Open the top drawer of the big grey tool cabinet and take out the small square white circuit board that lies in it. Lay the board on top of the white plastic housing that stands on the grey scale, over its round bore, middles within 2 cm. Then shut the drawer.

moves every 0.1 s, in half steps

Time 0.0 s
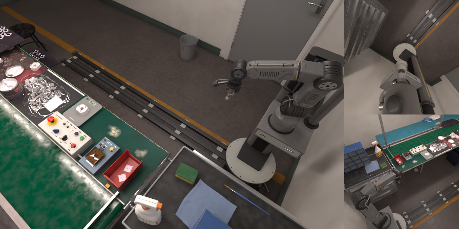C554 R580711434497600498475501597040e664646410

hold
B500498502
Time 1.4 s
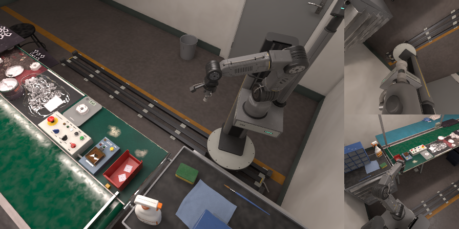C554 R548711431498600497444501583040e637646434

B478434562
B475434563
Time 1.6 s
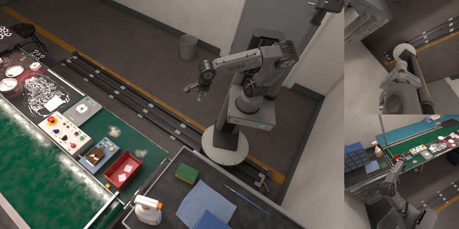C554 R541711431498600497436501577040e629646442

B472435563
B469438562
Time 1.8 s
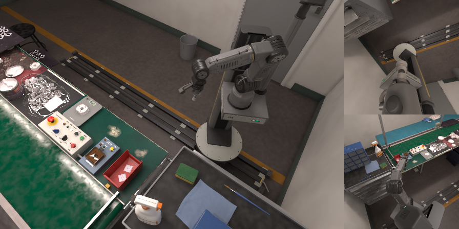C554 R534711432498600496429501571040e621646451

B467441561
B466445559
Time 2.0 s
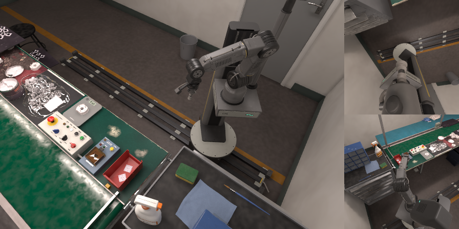C554 R528711433499600496423501564040e612646460

B464449557
B464454554
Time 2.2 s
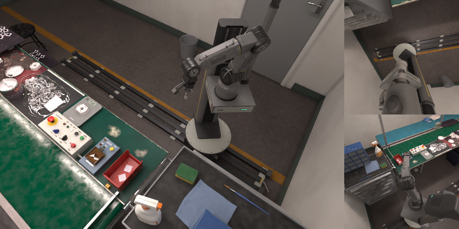C554 R524711435499600496418501557040e605646469

B466459550
B468464546
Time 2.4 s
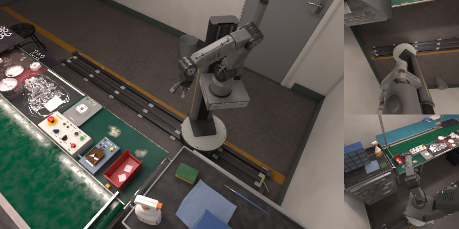C554 R521711437499600496414501550040e599646477

B470469541
B474475536
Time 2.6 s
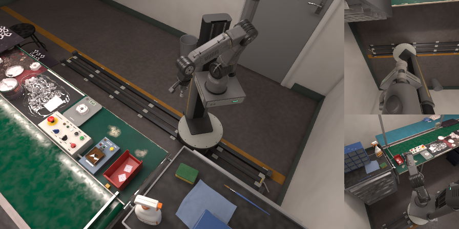C554 R519711438500600496411501545040e594646484

B478480530
B482485524
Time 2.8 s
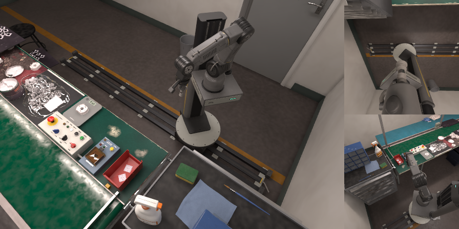C554 R518711439500600496409501541040e590646488

B486489517
B491493511
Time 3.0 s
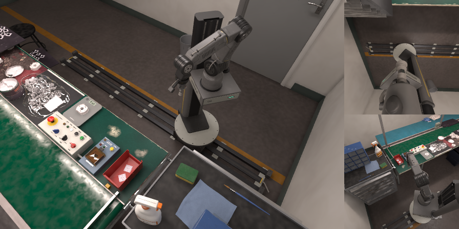C554 R517711440500600496408501539040e588646491

hold
hold
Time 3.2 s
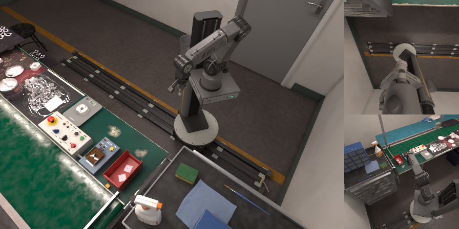C554 R517711440500600496408502538040e587646492

hold
hold
hold
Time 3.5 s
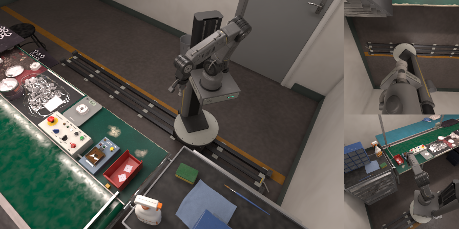C554 R517711440500600496408501538040e587646492

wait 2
R500500500503498501500
R501502497508494504500
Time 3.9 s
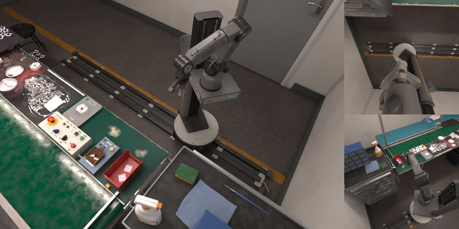C554 R517711440500600497407501538040e587646492

R505506494514490510500e509506489
R508508491522484516500e514508485
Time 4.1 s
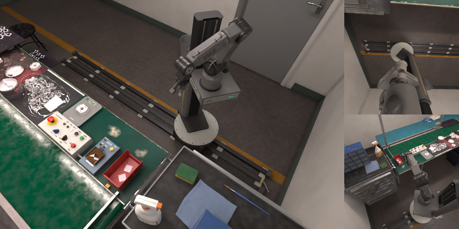C554 R518712440496600502406496534040e588646491

R509508489530478522500e519512475
R507508483538472528500e525516465
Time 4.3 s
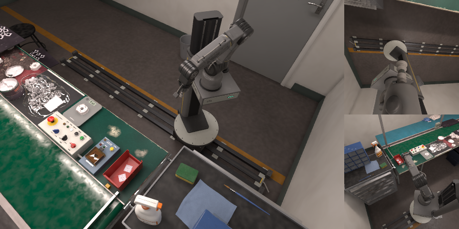C554 R519713438488599512404485525040e590647488

R507508475544466534500e529522459
R508506466548460539500e532528456
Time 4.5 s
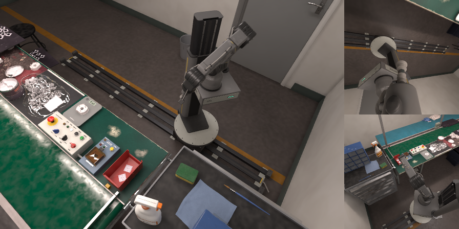C554 R519714436473593526405470509040e593650484

R510504453553456542500e535534451
R514504439554452546500e534538447
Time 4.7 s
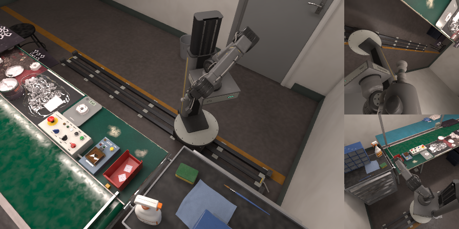C554 R521714431454581537411456486040e597653478

R521508422556448550500e536544447
R531512406556444550500e536550447
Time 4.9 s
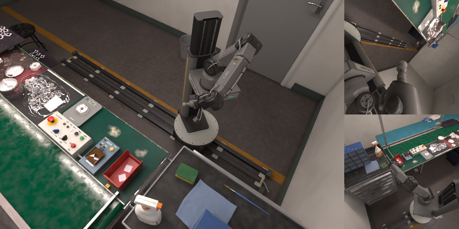C554 R522715425438567541422448466040e601658472

R543522390554438550500e533554445
R560534376551434549500e532558448
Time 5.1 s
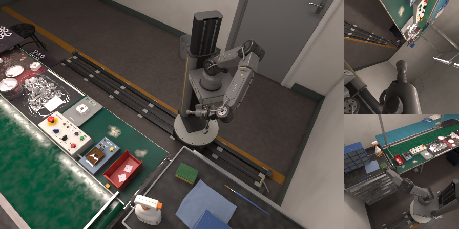C554 R526716414419545537442445439040e605664466

R577548371548432546500e531562451
R593564370544432541500e528562456
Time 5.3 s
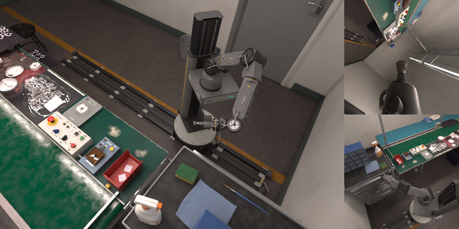C554 R536722396403518516477454414040e608671461

R610580377541430535500e523562459
R620592389535430531500e520562464
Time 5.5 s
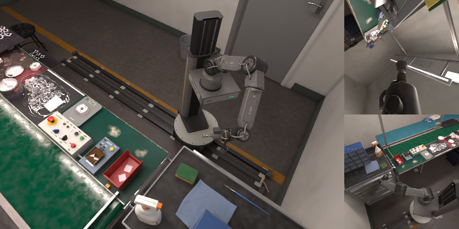C554 R544728385400507498499464407040e610678456

R629598403529432526500e517562467
R632602419525438519500e514558472
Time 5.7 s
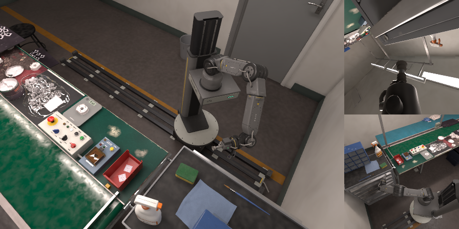C554 R562742371406497467533480408040e612685452

R629600438521442514500e512552477
R622590455518448509500e509546482
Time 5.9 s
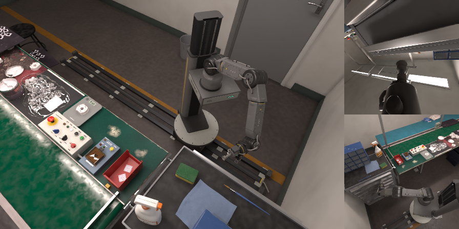C554 R576753364415495447553490416040e614691450

R609580468514454506500e506540486
R594568479511460503500e505534488
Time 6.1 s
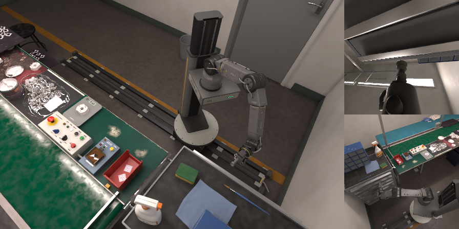C554 R589762360426497433567496426040e614696448

R576552489509470501500e501526491
R555536493504478501500e500518494
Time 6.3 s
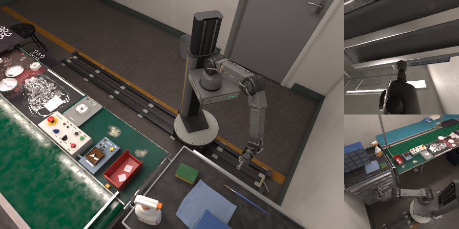C554 R598768359434499425575499434040e615699447

R532522496503486501500e499510496
R515510500
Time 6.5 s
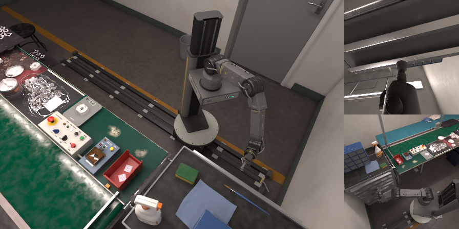C554 R602771358438500421579500438040e615701446

R504504501502498499500
hold
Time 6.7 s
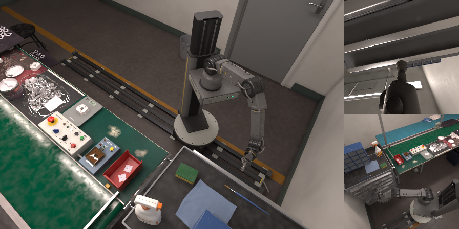C554 R602772359439500421579500439040e615701446

hold
R494498495
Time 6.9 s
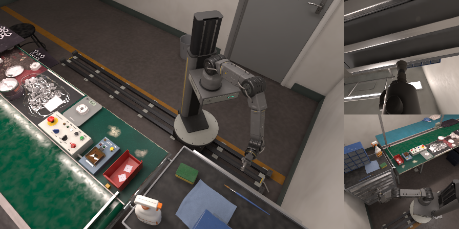C554 R602772359439500421579500439040e615701446

R480494475
R462492451
